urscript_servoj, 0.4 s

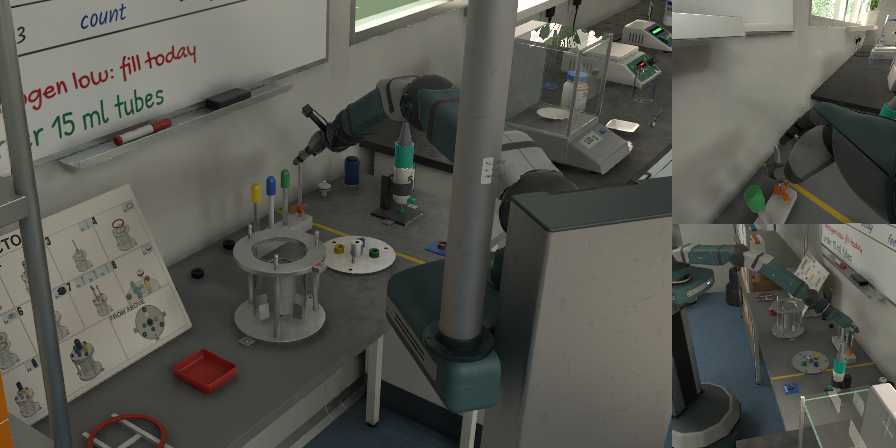R joints -5 76 46 3 59, 904 104 187, 44 55 -71, 78 -62 0, 21, tips 15 22 124, 15 71 125, 7 43 75. Torso joints 747. Base. Camera -896 620 956, 85 -28 -45, -30 -95 2
servoj([-0.0795, 1.3225, 0.7948, 0.0587, 1.0272])
rq_move(200)
set_thumb([0.015, 0.022, 0.124])
set_index([0.015, 0.071, 0.125])
set_middle([0.007, 0.043, 0.075])
set_torso([0.747])
set_base([0.000, 0.000, 0.0000])

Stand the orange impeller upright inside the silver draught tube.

servoj([-0.0782, 1.3244, 0.7962, 0.0543, 1.0269])
rq_move(223)
set_thumb([0.015, 0.030, 0.123])
set_index([0.016, 0.063, 0.124])
set_middle([0.006, 0.043, 0.075])
set_base([0.000, 0.000, -0.0001])
